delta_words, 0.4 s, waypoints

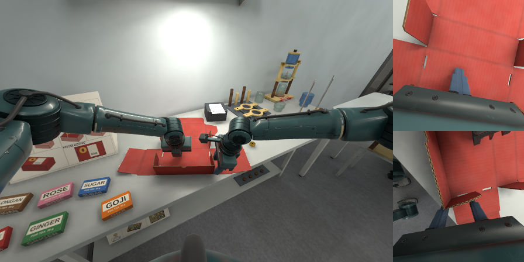R 75 433 363, -22 95 23, -2 -24 97, 48. L -75 458 448, 0 92 39, 100 -1 2, 0. Base. Camera 476, 0 60 80, 100 0 0

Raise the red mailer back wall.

R right 19 up 41 away 11 tipnear 1 cw 2 close 3 L down 10 near 2 tipnear 1 B500500500
